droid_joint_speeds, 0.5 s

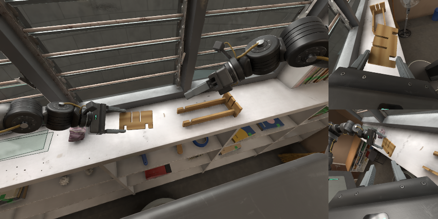R joints 98 71 -84 137 -41 17 -46, 407 -187 301, 16 79 -59, 66 -53 -54, 45. L joints 87 43 -111 115 -15 7 -135, 479 60 141, 5 -84 -54, -91 18 -37, 74. Torso joints 922. Base. Camera 124 -20 612, 61 -17 -78, -27 -96 0

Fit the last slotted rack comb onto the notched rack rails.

[0.00, 0.00, 0.00, 0.00, 0.00, 0.00, 0.00, 0.59, 0.01, -0.34, 0.18, 0.16, 0.22, -0.25, -0.72, 0.42, 0.002, 0.000, 0.000, 0.000]
